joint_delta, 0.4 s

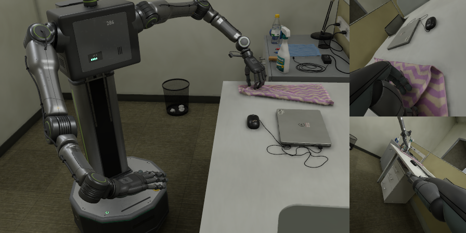R joints 47 17 39 71 -95 -99, 707 -188 751, -4 29 -96, -13 95 30, 32, tips 66 123 89, 31 166 121, 5 179 124, -20 166 123, -44 137 112. L joints -39 80 80 140 -26 -70, 302 796 770, 4 0 -100, -100 9 -4, 38, tips 18 -27 148, 25 -83 149, 5 -84 149, -15 -83 145, -33 -86 130. Torso joints 709. Camera 1621 -595 1639, -74 47 -49, 57 82 -6

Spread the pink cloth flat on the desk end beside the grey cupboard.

R500500500500500500499t500500500i500501500m500500500r500500500l500501499 L514495498471496525486t500493500i500508500m500507500r500509500l500509500
